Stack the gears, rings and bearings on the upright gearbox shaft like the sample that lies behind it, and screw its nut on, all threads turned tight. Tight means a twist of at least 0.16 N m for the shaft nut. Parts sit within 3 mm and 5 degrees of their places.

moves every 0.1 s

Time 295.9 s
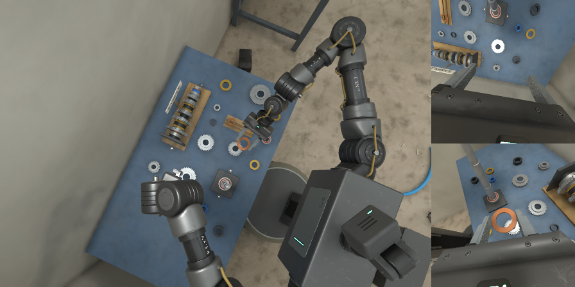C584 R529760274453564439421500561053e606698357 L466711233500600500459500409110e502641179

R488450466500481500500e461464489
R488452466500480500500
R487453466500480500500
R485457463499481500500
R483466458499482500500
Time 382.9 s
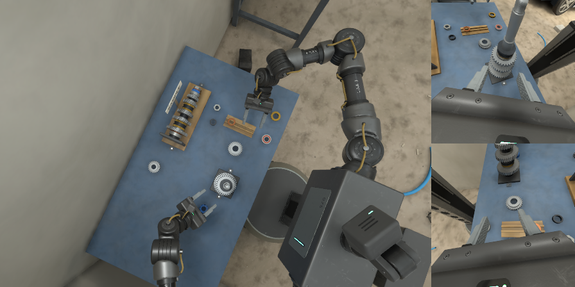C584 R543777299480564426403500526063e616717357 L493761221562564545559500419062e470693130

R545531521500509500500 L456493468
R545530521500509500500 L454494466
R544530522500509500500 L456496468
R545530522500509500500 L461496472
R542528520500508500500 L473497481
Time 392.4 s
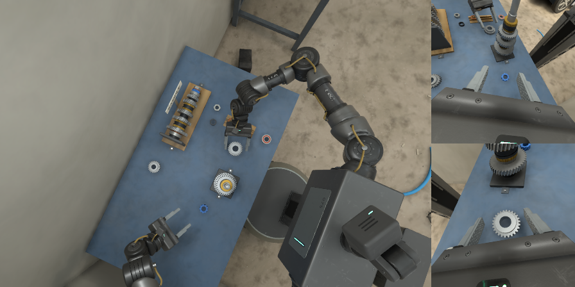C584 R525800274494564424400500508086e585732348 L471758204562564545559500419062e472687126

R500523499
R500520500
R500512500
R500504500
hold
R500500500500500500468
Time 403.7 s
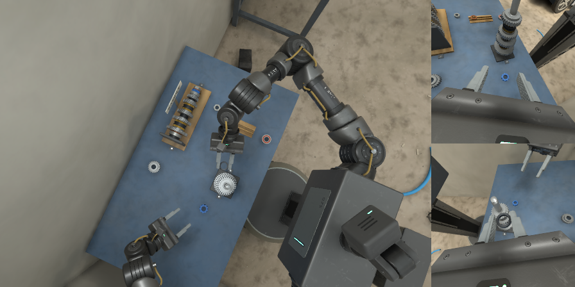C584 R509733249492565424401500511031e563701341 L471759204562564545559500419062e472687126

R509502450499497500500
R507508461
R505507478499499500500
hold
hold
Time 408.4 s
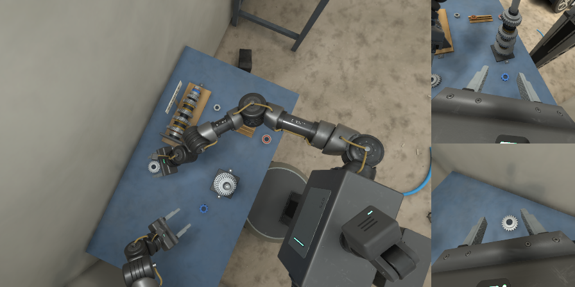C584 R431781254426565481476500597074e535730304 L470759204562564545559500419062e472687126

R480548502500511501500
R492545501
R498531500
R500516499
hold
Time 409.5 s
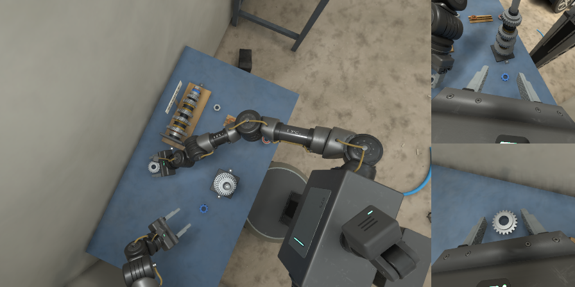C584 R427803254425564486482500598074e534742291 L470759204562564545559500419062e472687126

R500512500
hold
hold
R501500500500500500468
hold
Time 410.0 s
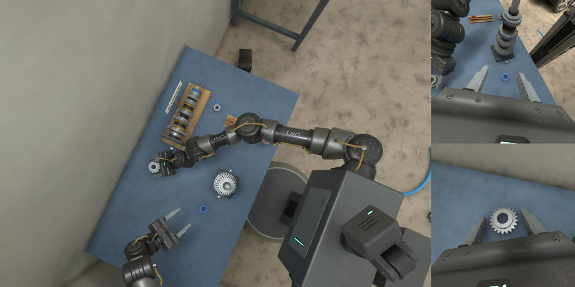C584 R427806254424564486482500598073e535743289 L470759204562564545559500419062e472687126

R500500500
hold
hold
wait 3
R501483500500499500500
R502465499500497500500
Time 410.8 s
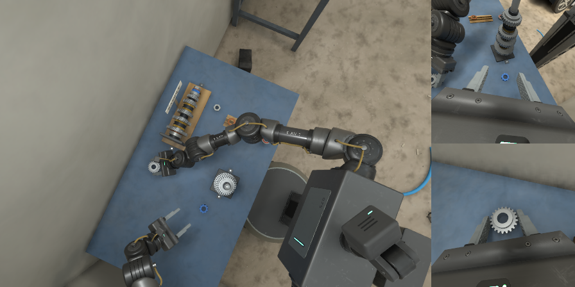C584 R427805254425564486482500598057e535743290 L470759204562564545559500419062e472687126

R507450498500494500500
R514446495500490500500
R523448493500486500500
R530452491500483500500
R535457489500481500500
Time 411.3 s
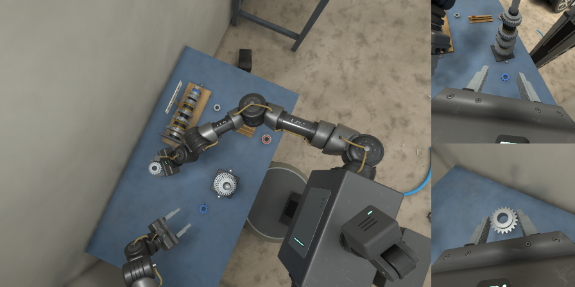C584 R435781251428564473465500594057e537731306 L470759204562564545559500419062e472687126

R537459489499480500500
R538461489499480500500
R538461490500480500500
R538462489500480500500
R539461489500480500500
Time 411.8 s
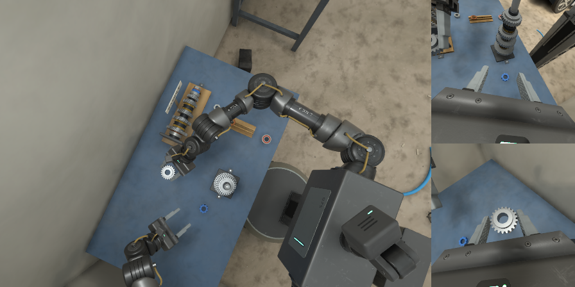C584 R454762246441564451436500577057e542720319 L470759204562564545559500419062e472687126

R539461489500479500500
R539461490500479500500
R539461490499480500500
R539461490499480500500
R540462490500480500500
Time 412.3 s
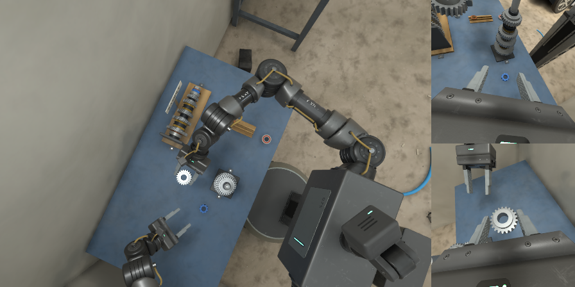C584 R473743241460564434414500551057e547709326 L470759204562564545559500419062e472687126

R541464490500480499500
R546469490500480499500
R551477489500480500500
R556489488499482500500
R557500489499484500500
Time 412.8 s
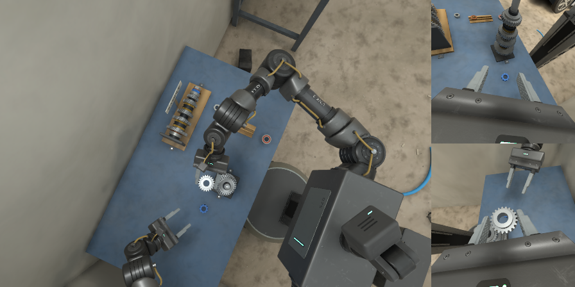C584 R493731237481565426403499524057e550701331 L470759204562564545559500419062e472687126

R551507490499487500500
R540508492500490500500
R523506495500494499500
R509502498
hold
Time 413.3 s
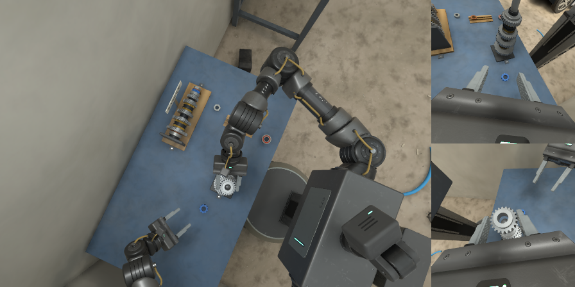C584 R512734233494564424400500508057e554704334 L470759204562564545559500419062e472687126

hold
R501506500
R501513500
R501516500
R500515500
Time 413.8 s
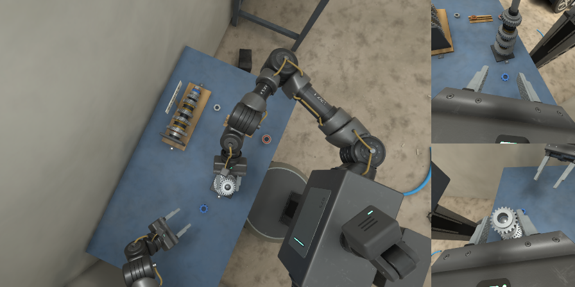C584 R512738233494564424400500508057e554707334 L470759204562564545559500419062e472687126

R500513500e502506501
R500514500e501506501
R501518500
R501523500
R500524500
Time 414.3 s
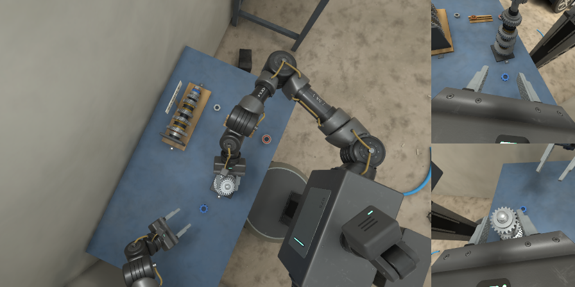C584 R512747233494564424400500508057e555712334 L470759204562564545559500419062e472687126

R500521500
R500512500
hold
hold
R501500500500500500513
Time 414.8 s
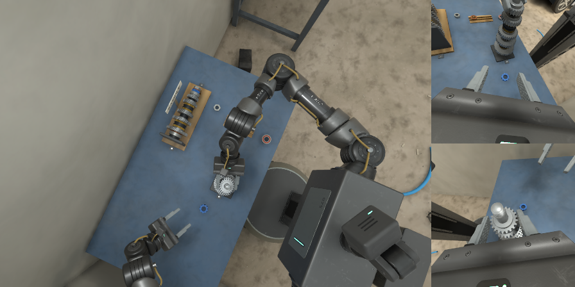C584 R512753233494564424400500508057e555716334 L470759204562564545559500419062e472687126

hold
hold
hold
R500499502
R501495513
R502490525
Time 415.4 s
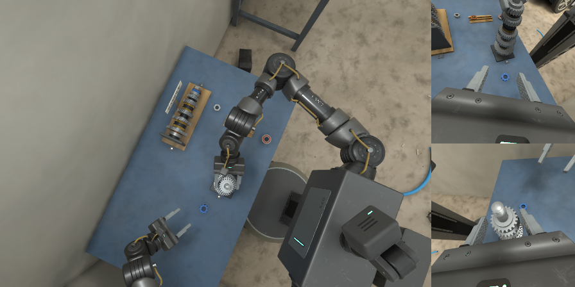C584 R512752234494564424400500507070e556716335 L470759204562564545559500419062e472687126

R505488534
R510492536500500500492
R519507535500501500500
R528524533500502500500
R535534531500503500500
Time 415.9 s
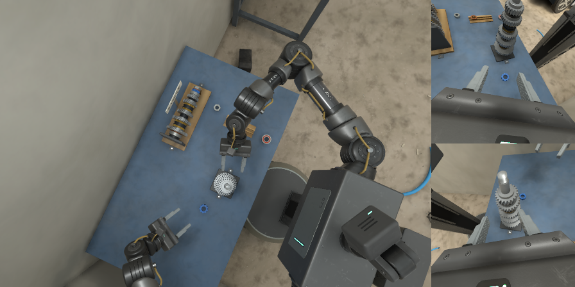C584 R519753251493564424400500509062e571715345 L470759204562564545559500419062e472687126

R537537530500503500500
R537538529500503500500
R536537528500503500500
R536537528500503500500e551508512
R536537528
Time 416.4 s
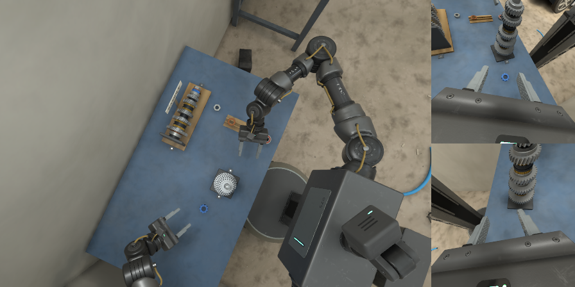C584 R535770264489564424401500514062e597723354 L470759204562564545559500419062e472687126

R537537529500503500500
R537537529500503499500
R537538529500503499500
R535537528500503500500
R531533525
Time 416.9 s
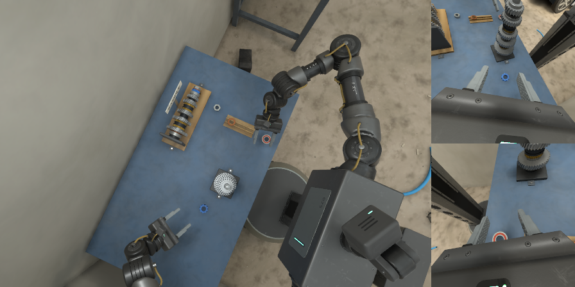C584 R555790280485564424402500520062e621725355 L471758204562564545559500419062e472687126

R525525520501502500500
R514514512
R505506504
R500501500
hold
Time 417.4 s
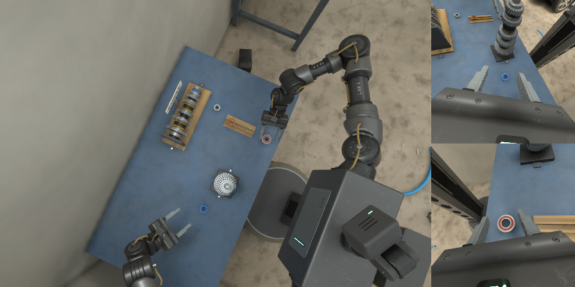C584 R562797286484564425402500521062e627724355 L470759204562564545559500419062e472687126

hold
R500509499
R500519499
R500524499
R500520500
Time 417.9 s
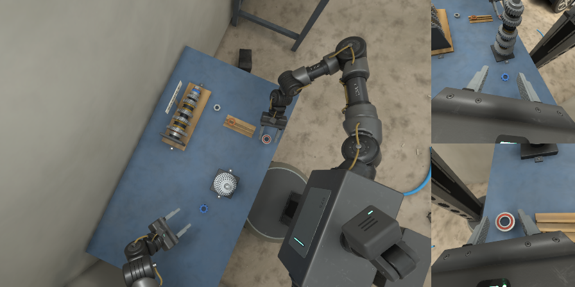C584 R562803285484564425402500521062e626727355 L471759204562564545559500419062e472687126

R500512500
R500505500
hold
R500500500500500500468
hold
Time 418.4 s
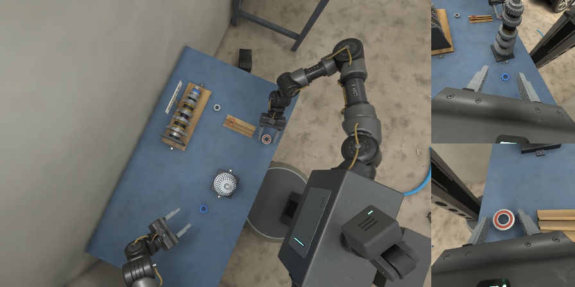C584 R562806285484564425402500521062e625729354 L471759204562564545559500419062e472687126

hold
hold
hold
hold
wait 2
R497481497
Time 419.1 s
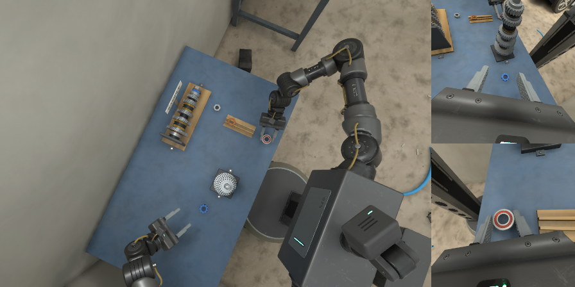C584 R562806285484564425402500521044e625729354 L470759204562564545559500419062e472687126

R494463493
R488451487500499500500
R483449481500498500500e485486504
R478449476499497500500e475487504
R475450475499497500500e471489503
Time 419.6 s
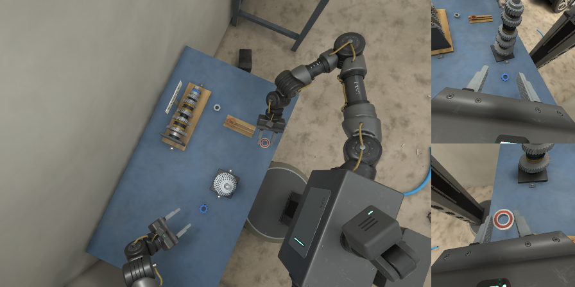C584 R555785278485565425402500519044e621722356 L471758204562564545559500419062e472687126

R475451474499497500500
R475451473500498500500
R476451473500498500500
R475451473500497500500
R475452474
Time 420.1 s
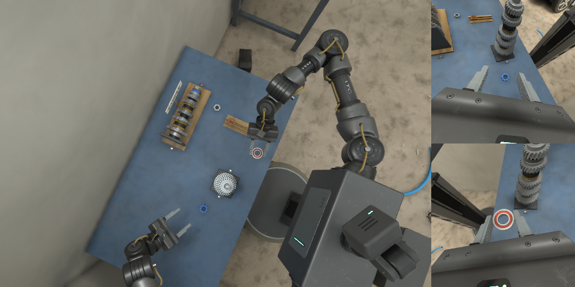C584 R542758264489565425401500514044e601717356 L471759204562564545559500419062e472687126

R475452474499498500500
R476451474499498501500
R475452473500497501500
R472457471500497500500e452474483
R469463467e452475478
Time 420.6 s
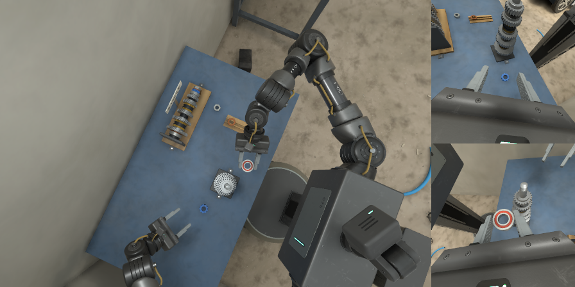C584 R529735250493565424400500510044e578706349 L471758204562564545559500419062e472687126

R465479463500498500500
R462493460500498501500
R465504463
R472508471
R484507484499500500500
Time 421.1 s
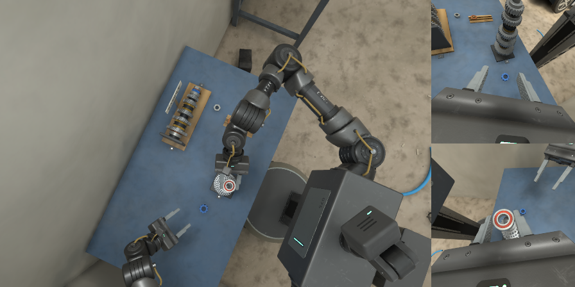C584 R512734233494565424400500508044e556702335 L470759204562564545559500419062e472687126

hold
hold
hold
hold
R500507500
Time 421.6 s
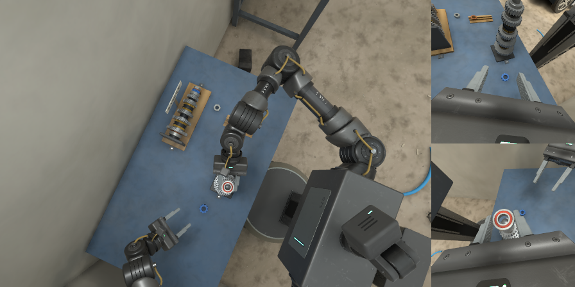C584 R512734233494564423400500508044e554703334 L471758204562564545559500419062e472687126

R500514500
R501517500
R501515500
R501514500
R500515500
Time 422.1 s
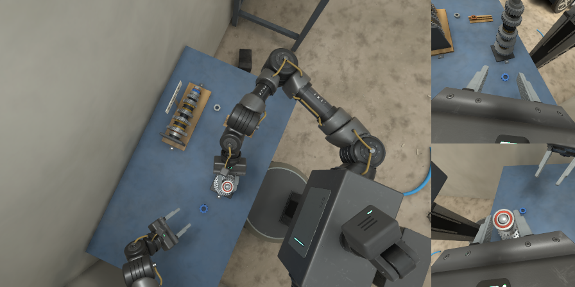C584 R512742233494564423400500508044e554708334 L470759204562564545559500419062e472687126

R500517500
R500518500
R500513500
hold
hold
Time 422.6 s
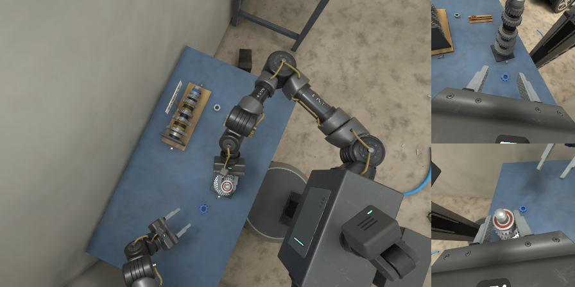C584 R512748233494564423400500508044e555712334 L470759204562564545559500419062e472687126

R501500500500500500514
hold
hold
hold
R500500502 L501502500
R501497514 L506513500500501500500
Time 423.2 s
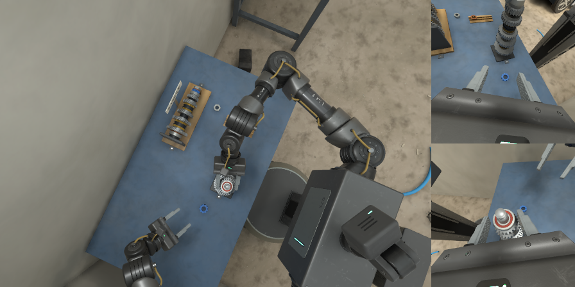C584 R512748233494564423400500508058e555712334 L471759204562564545559500419062e472687126

R502494527 L513526501
R502492535 L518536503500501500500
R503492536 L521541503500502500494
R503492537 L521544502
R503492540 L522545502499502500500
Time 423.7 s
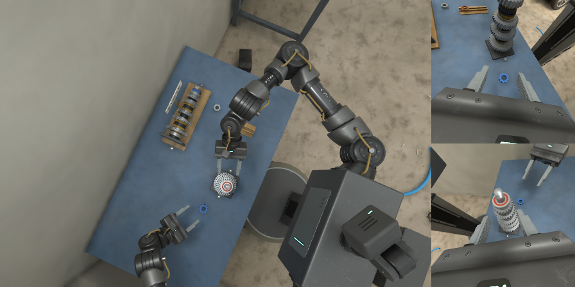C584 R513745249494564423400500508058e565709342 L479776205563564543556500417056e470697127

R504493546 L522545502
R504493552e530485516 L521543503500501500500
R505495558 L518537502501501500500
R505495558 L514528502500501500500
R505496551 L508516500
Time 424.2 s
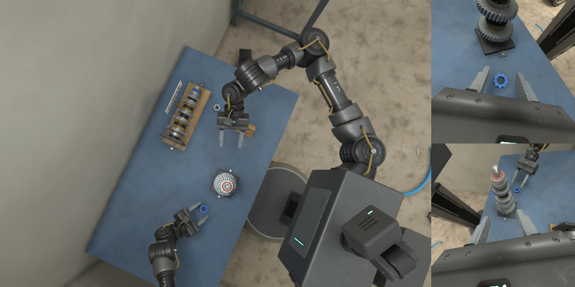C584 R515741275494564423400500508058e580703350 L488796206565564542554500416056e470710130

R504496541501500500500 L503506500
R502498524
hold
hold
hold
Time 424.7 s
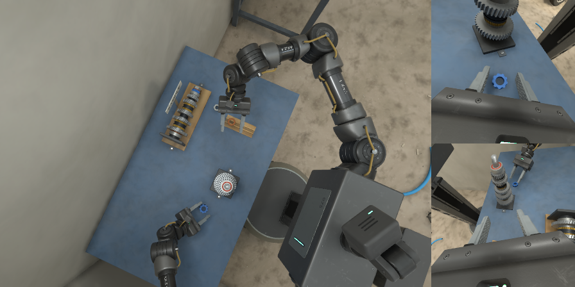C584 R516740286494564424400500508058e584700352 L489797206565564541554499416056e470711130

hold
L499510500
L499519499
R500500500 L499524499
L500520500
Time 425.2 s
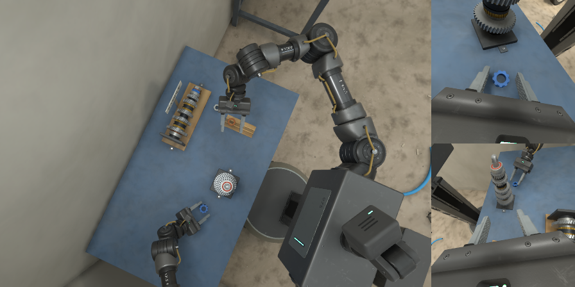C584 R516740286494564424400500508058e583700352 L489803206565564541554499416056e470715132

L500512500
hold
L500500500
L500500500500500500468
L500500500
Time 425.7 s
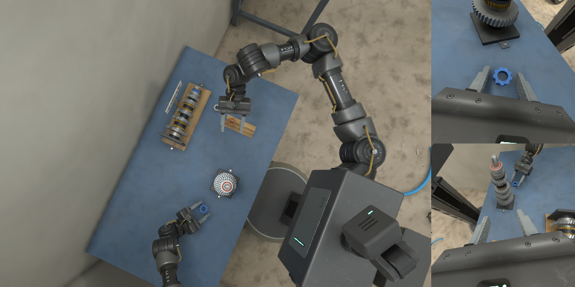C584 R516740286494564424400500508058e583700352 L489806206565564541554499416056e470717133

hold
hold
hold
hold
L500482500500500500490
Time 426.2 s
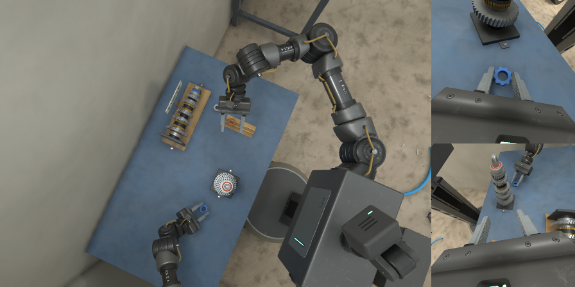C584 R516740286494564424400500508058e583700352 L489806206565564541554499416039e470717133

L500464500500500500490e500474489
L500449500500500501490e499465485
L501444500500500500500e500464484
L502442502e502465485
L503442504500499499500e504467486
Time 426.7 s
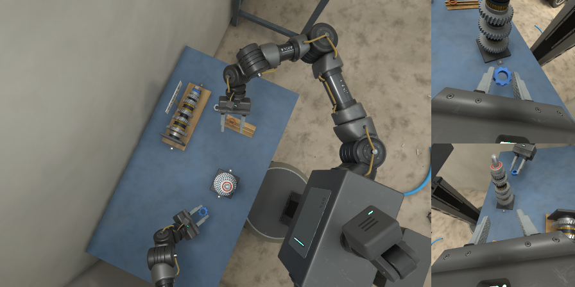C584 R516741286494564424400500508058e583700352 L489780207564565542555500416039e470701126

L506443507
L509443510
L512445513500499500500
L513446515
L513445516
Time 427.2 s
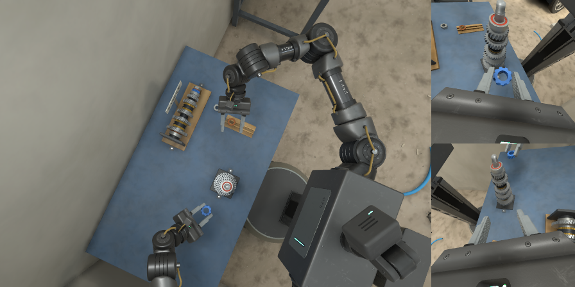C584 R516740286494564424400500508058e583700352 L494752212563565543556499417039e473687122

L514446517501499499500
L517448521
L522455525e502481511
L528471532500499500500e499487521
L532489538e496496530
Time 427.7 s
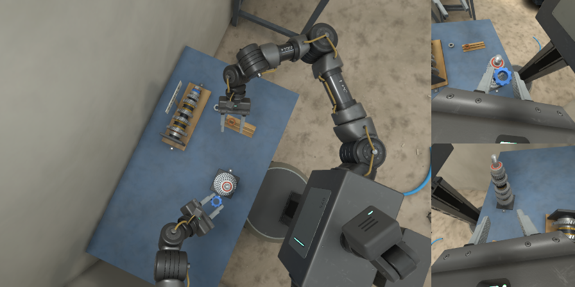C584 R516740286494564424400500508058e583700352 L505732225562565544558499418039e474678127

L531502537e494504533
L524508529e495506528
L514506517
L505503506
hold
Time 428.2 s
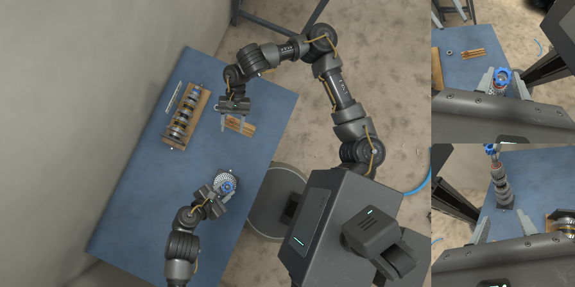C584 R516740286494564424400500508058e583700352 L513734235563564544558500418039e472679138

hold
hold
L500506500
L500512499
L500515499
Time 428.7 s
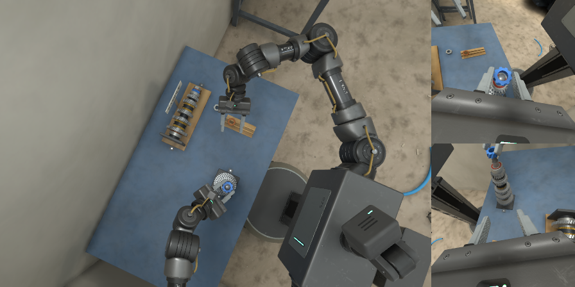C584 R516740286494564424400500508058e583700352 L513737235563564544558499419039e472681138

L500514499
L500513500
L500511500
L500511500
L500512500
